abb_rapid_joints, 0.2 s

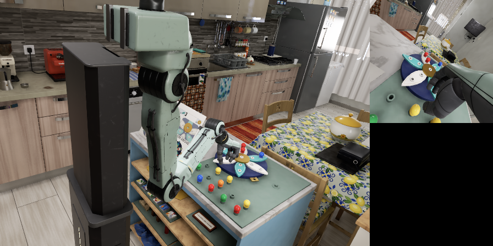R joints -18 1 118 -10 -80 14, 558 138 98, 6 0 -100, 100 5 6, 33, tips 19 30 149, 31 82 150, 8 83 149, -13 48 80. Torso joints 737. Base. Camera -307 -632 812, 55 72 -43, 82 -56 11
MoveAbsJ [-18.3,1.0,118.4,-10.5,-80.0,13.8], vmax, fine, tool0;
g_MoveTo 33.5;
Set_thumb [19.1,29.7,149.0];
Set_index [31.2,82.0,149.8];
Set_middle [8.1,82.6,149.5];
Set_ring [-13.5,48.5,79.6];
Set_torso [737.1];
Set_base [0.0,0.0,0.0];

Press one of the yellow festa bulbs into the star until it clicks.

MoveAbsJ [-19.0,-2.1,119.6,-8.8,-78.9,12.0], vmax, fine, tool0;
g_MoveTo 33.8;
Set_thumb [19.3,29.5,148.5];
Set_index [31.2,81.9,149.8];
Set_ring [-13.5,48.8,79.3];
